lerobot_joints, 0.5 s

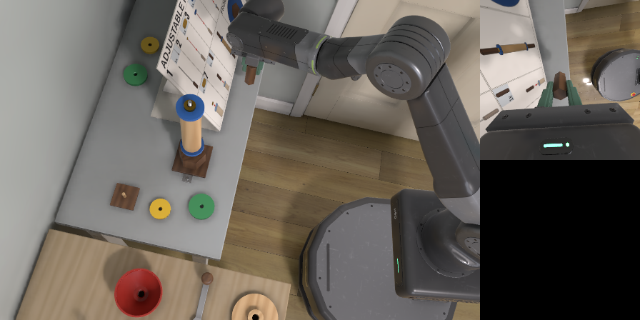R joints 34 59 57 0 64 -113, 562 -412 111, 0 0 -100, -98 18 0, 25. Torso joints 413. Camera 634 228 1132, -5 -35 -94, -99 -7 8
{"j1.pos": 33.6, "j2.pos": 58.9, "j3.pos": 56.8, "j4.pos": -0.2, "j5.pos": 64.3, "j6.pos": -113.0, "grip.pos": 23, "t1.pos": 412.8}

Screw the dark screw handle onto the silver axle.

{"j1.pos": 30.1, "j2.pos": 54.0, "j3.pos": 52.0, "j4.pos": -0.2, "j5.pos": 74.0, "j6.pos": -122.2, "grip.pos": 0, "t1.pos": 412.9}
